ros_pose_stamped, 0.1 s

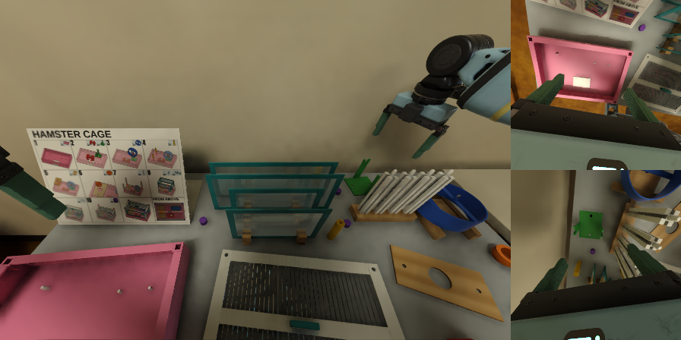R 610 -403 987, -1 1 -100, -90 -44 0, 110. L 331 329 1081, -2 1 -100, -1 -100 -1, 110. Base. Head 0 45. Camera 208 0 1276, 71 0 -71, 0 -100 0
right_pose: {position: {x: 0.6103, y: -0.4034, z: 0.9872}, orientation: {x: -0.849, y: 0.528, z: 0.005, w: 0.003}}
right_gripper: {position: 0.1100}
left_pose: {position: {x: 0.3305, y: 0.3287, z: 1.0814}, orientation: {x: -1.000, y: 0.003, z: 0.008, w: 0.006}}
left_gripper: {position: 0.1100}
base: {forward: 0.0000, left: 0.0000, turn_left: 0.000}
head: {pan: 0.001, tilt: 0.787}

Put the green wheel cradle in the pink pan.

right_pose: {position: {x: 0.6271, y: -0.4073, z: 0.9532}, orientation: {x: -0.802, y: 0.597, z: -0.001, w: 0.002}}
base: {forward: -0.0001, left: 0.0000, turn_left: 0.000}
head: {pan: -0.001, tilt: 0.787}
